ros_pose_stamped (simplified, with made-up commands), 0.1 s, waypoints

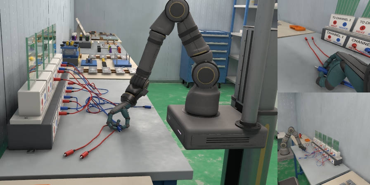R 393 71 2, -8 54 -84, 99 16 0, 8, tips 15 25 90, 15 54 92, 5 36 63. Base. Camera 504 1140 439, -16 -95 -26, -99 15 5
pose: {position: {x: 0.3933, y: 0.0705, z: 0.0021}, orientation: {x: -0.621, y: -0.730, z: -0.187, w: 0.216}}
gripper: {position: 0.0076}
thumb: {thumb_x: 0.0147, thumb_y: 0.0250, thumb_z: 0.0904}
index: {index_x: 0.0147, index_y: 0.0540, index_z: 0.0917}
middle: {middle_x: 0.0055, middle_y: 0.0363, middle_z: 0.0625}
base: {forward: 0.0000, left: 0.0000, turn_left: 0.000}

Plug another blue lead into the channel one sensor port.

pose: {position: {x: 0.3929, y: 0.0704, z: -0.0016}, orientation: {x: -0.621, y: -0.732, z: -0.182, w: 0.214}}
gripper: {position: 0.0062}
thumb: {thumb_x: 0.0148, thumb_y: 0.0273, thumb_z: 0.0904}
index: {index_x: 0.0148, index_y: 0.0519, index_z: 0.0919}
middle: {middle_x: 0.0054, middle_y: 0.0368, middle_z: 0.0624}
base: {forward: 0.0000, left: 0.0002, turn_left: 0.000}
